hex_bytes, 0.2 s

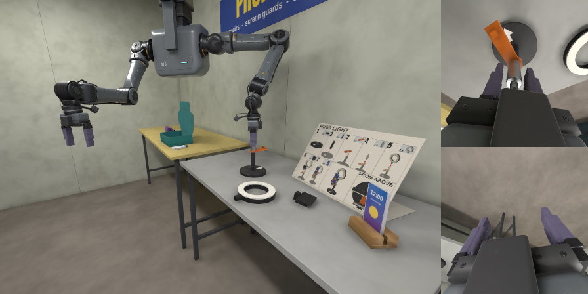R -586 175 804, 0 100 0, -97 0 26, 94. L 165 251 1026, 1 100 0, -22 0 -98, 40. Base. Camera 417, -1 25 97, 100 3 0

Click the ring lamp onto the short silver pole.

80080080080080080000080C8226197E48077E1780800800800
